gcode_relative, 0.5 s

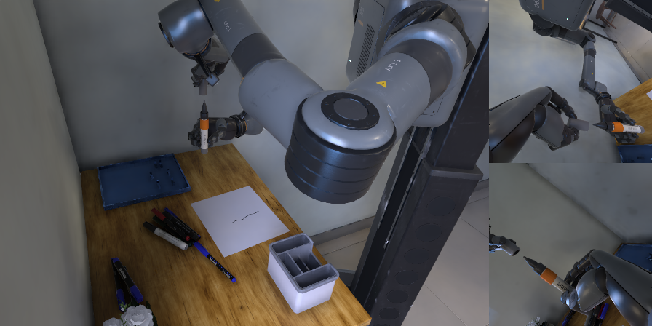R 470 27 188, 3 100 5, 100 -4 3, 12, tips 17 31 123, 25 59 125, 6 59 124, -14 43 56. L 469 33 347, 41 -43 -81, 56 82 -15, 4, tips 16 -33 123, 25 -61 125, 6 -45 63, -14 -43 57. Base. Camera 306 766 625, 6 -83 -56, -99 -11 5

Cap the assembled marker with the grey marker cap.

T1 G91 G1 X0.0 Y0.0 Z0.0 A0.0 B0.0 C0.0 S0.0
T2 G91 G1 X-0.3 Y-3.0 Z-13.6 A-1.0 B2.6 C0.0 S0.0
T2 M100 (thumb) 1.5 -8.2 -3.1
T2 M100 (index) -1.0 8.4 -3.9
